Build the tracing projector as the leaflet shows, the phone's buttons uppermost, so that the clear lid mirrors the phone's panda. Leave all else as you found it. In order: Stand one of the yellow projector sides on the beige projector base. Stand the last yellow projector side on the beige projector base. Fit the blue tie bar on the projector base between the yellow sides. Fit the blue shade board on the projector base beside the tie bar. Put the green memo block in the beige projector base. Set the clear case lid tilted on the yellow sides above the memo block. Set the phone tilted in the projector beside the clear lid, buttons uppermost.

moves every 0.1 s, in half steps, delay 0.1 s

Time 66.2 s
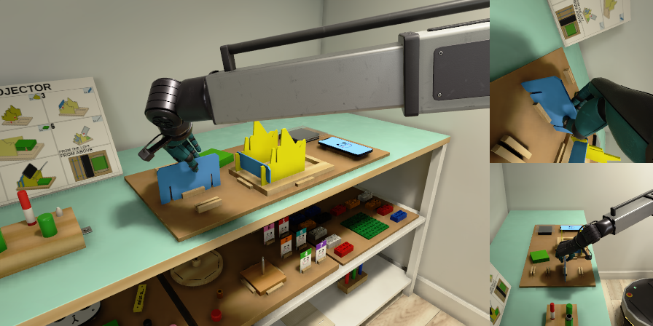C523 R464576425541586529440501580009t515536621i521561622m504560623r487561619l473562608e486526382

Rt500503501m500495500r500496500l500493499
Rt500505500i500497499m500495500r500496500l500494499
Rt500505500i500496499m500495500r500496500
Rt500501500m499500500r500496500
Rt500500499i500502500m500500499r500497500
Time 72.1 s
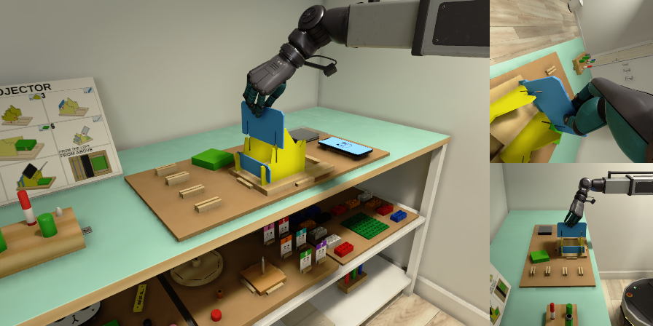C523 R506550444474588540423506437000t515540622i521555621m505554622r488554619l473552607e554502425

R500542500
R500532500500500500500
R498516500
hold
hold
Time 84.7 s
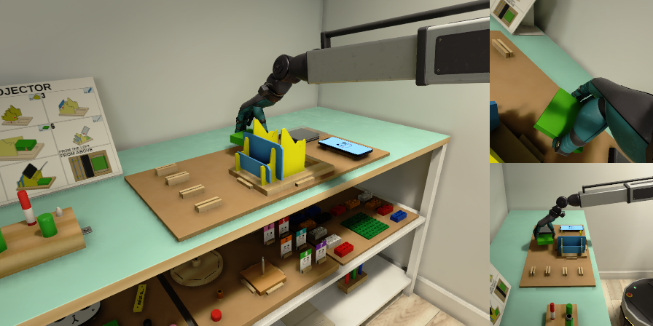C523 R503577487492599493428499569086t515498622i521599621m504599623r488599620l472594602e541524454

R602492525500512502500
R598496491501512504500
R592500457501512504500
R577502432500512502500
R565504418498510500500
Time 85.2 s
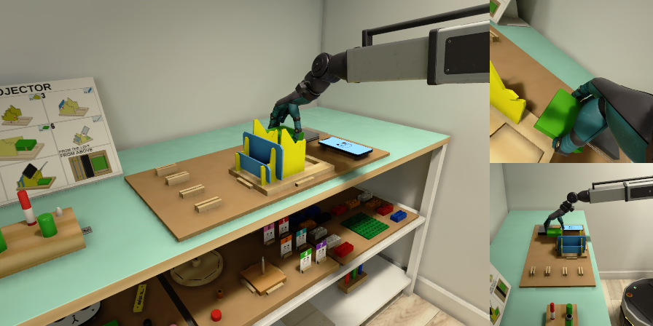C523 R528576486487599495436496576086t515498622i521599621m504599623r488599620l472594602e565523451

R555506409498510502500
R545508411498510502500
R511516425
R476524445
R464524466
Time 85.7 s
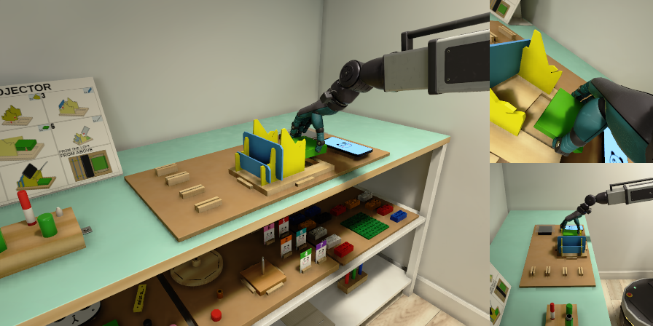C523 R539578466485599495442495581086t515498622i521599621m504599623r488599620l472594602e577525427

R470522479
R482512491
R491504497
hold
hold
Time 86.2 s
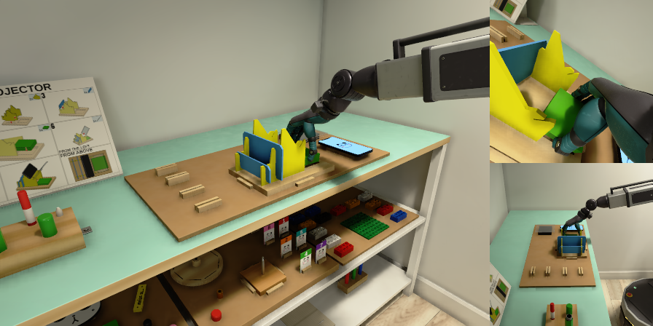C523 R533582461485599495442496581086t515498622i521599621m504599623r488599620l472594602e572528423

hold
R498500500500502502500t499514501i500493502r499497501
R498500500499502504500
R498504500
R500506500r500498500
R502506500
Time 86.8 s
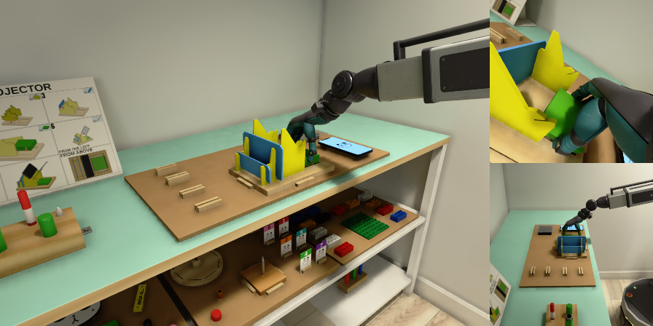C523 R533583461483598495442495581086t514498623i521598621m504599623r487598620l472594602e572529423

R506504499
R504506499500500498500
R500508500499500496500
R496510501499500492500
R496510501498500490500i500494501r500497501
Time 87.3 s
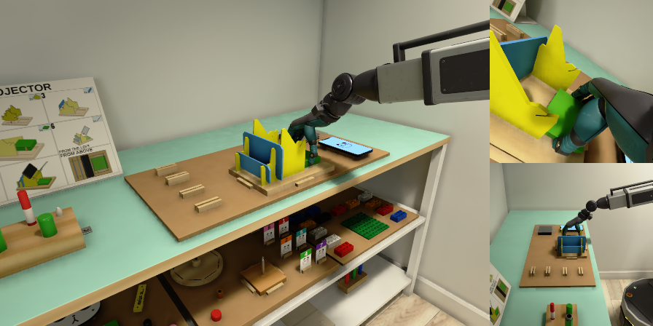C523 R533585460485599494442496582086t514498623i521598621m504599623r487599620l472594602e573530423

R494508501498500490500
R496508501499500492500
R496506501
R498502500500500498500
hold
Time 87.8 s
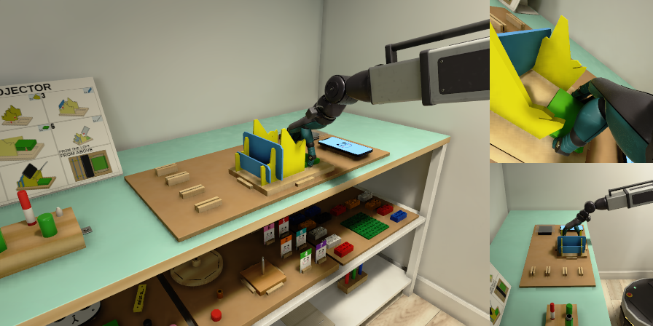C523 R533587461492599493442501582086t514498623i521598621m504599623r487599620l472594602e569530424

hold
Rt500511500i500496501r500498500l501499501
Rt500504500i500499500m500499500r500499500l500500501
Rt500499500i500501500m500501500r500501500
Rl500501499
Rt500499501i500501500m500501500r500501500l500501499
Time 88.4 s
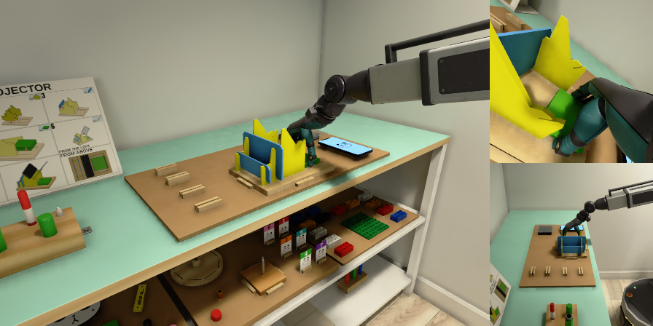C523 R533587461492599493442501582087t515496622i521599620m504599623r487599620l472594602e569530424

Rm500502500r500501500l500501499
Rt500497500i500503499m500503500r500503500
Ri500503499m500504500r500502501
Rt500497500i500503499l500503499
Rt500497500m500502500r500503500l500504498
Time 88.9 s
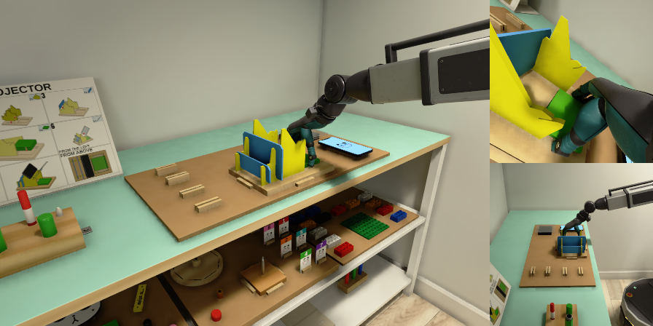C523 R533587461492599493442501582093t514494623i521602620m504602623r487602620l472595601e569530424

Rl500505498
Rm500501500
Rt501499499r501501499l500502499
hold
R500496502l500501499
R500480502
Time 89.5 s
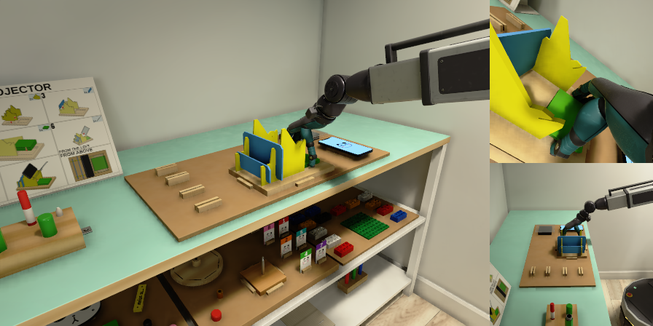C523 R533587460492599493442501582093t515490622i521603619m504605623r488605620l472601599e569530424

R505464507
R519456527502500498500
R533458549
R539468570508500499500
R539478584514502500500
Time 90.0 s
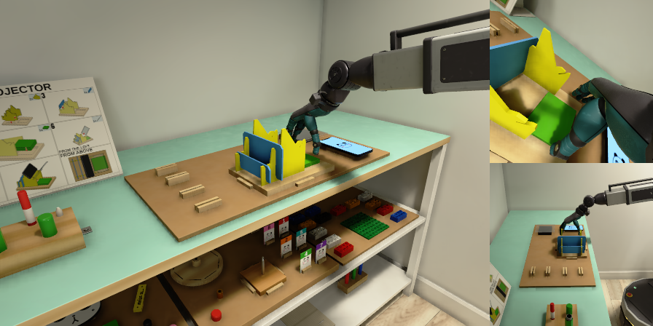C523 R537578466493600494442501582093t515490622i521603619m504605623r488605620l472602598e572523428

R530484590523502504500
R520488588530502507500
R513492587534502506500
R510494590532502507500
R508502594518502501500
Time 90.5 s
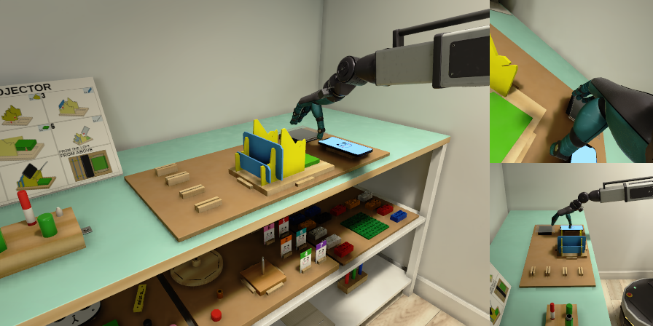C523 R543574489489598514444482581093t515490622i521603619m504605623r488606620l472602598e578524440

R509512598503502493500
R506520594488500488500
R505526586477500484500
R501526575473500483500
R502528567473502484500
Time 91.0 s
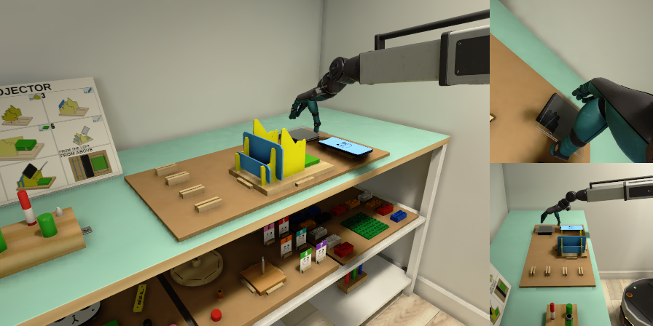C523 R546577513495599513443487581093t515490622i521603619m504605623r488606620l472602598e576526464

R501528542484502489500
R502528520493500495500
R499518504
hold
hold
